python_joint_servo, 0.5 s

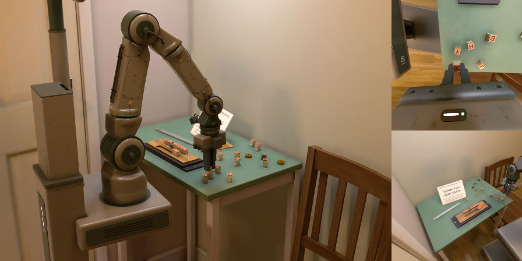R joints -6 6 -9 140 2 35 70, 365 -17 75, 0 0 -100, 97 26 0, 15. Torso joints 449. Base. Camera -496 -1549 843, 44 83 -34, 88 -47 0
arm.servo_j([-0.097, 0.098, -0.162, 2.438, 0.032, 0.609, 1.215])
arm.gripper.move(0.015)
torso.move(0.449)
base.move(0.000, 0.000, 0.000)

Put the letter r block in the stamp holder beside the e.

arm.servo_j([-0.195, 0.088, 0.016, 2.423, -0.008, 0.630, 0.658])
arm.gripper.move(0.012)
